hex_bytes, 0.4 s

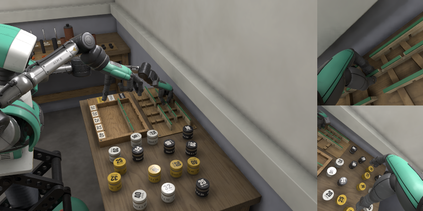R -128 453 786, 0 100 0, 94 0 34, 96, tips 15 -12 123, 24 105 124, 6 106 125, -10 40 67, -22 39 60. L 31 744 1203, 0 100 0, -94 0 -35, 2, tips 15 -36 124, 24 -52 126, 6 -53 125, -10 -40 64, -21 -39 58. Base. Camera 1642, 0 54 84, 100 1 0

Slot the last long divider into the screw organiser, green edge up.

8008008008008008000008008008008008008008008008008008008008008008007FE808796800800800FFF8008008007F98147EE8008008008018017D48077FF7E1800800800
